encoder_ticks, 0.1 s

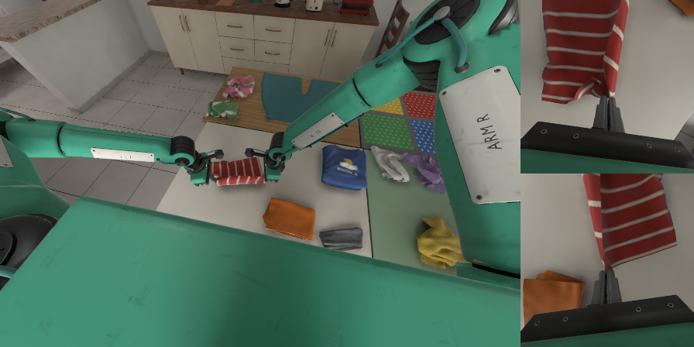R joints 108 -7 -143 100 -73 22 164, 479 70 888, 0 22 -98, 97 25 6, 2. L joints 82 67 -116 126 -116 53 171, 422 275 887, 11 -19 -98, -96 -26 -5, 2. Torso joints 726. Base. Head 12 58. Camera 123 17 1502, 51 11 -85, 21 -98 0
3279,1972,421,3188,1219,2298,3909,2,2977,2806,730,3485,732,2653,3996,2,726,0,0,2048,2184,2708

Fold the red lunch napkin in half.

3267,1984,440,3170,1240,2332,3870,0,2978,2802,732,3476,739,2657,3990,0,726,0,0,2048,2183,2708
